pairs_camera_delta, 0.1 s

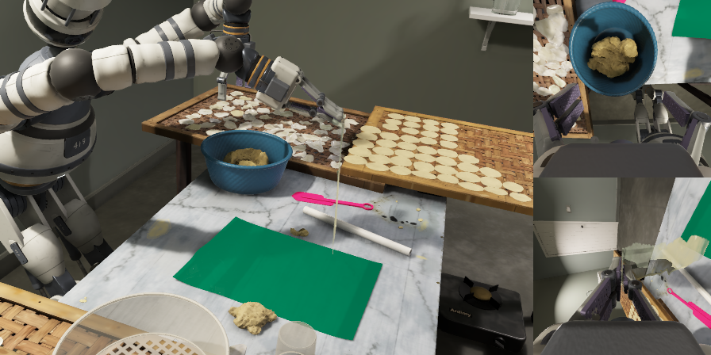R 128 -121 944, 87 48 8, -46 75 47, 2. L -85 -218 1267, -7 89 46, -37 40 -83, 120. Camera 1369, 7 -89 -46

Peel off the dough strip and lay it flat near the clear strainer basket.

R: position x=-4 y=-1 z=+1 rotation rx=+0.1 ry=-0.9 rz=-0.5 grip=-2 | L: position x=+0 y=+0 z=+0
